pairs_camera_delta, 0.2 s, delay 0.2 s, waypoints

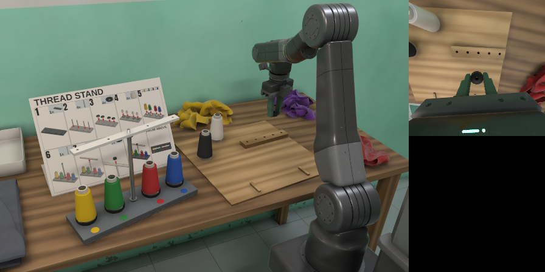R 248 -85 1432, -3 87 50, 80 -28 53, 28. Base. Camera 777, 3 -87 -50

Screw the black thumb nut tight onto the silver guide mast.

position x=-60 y=-31 z=-73 rotation rx=+0.1 ry=-12.0 rz=-7.2 grip=-7 | base forward=+0 left=+0 turn_left=+0.0
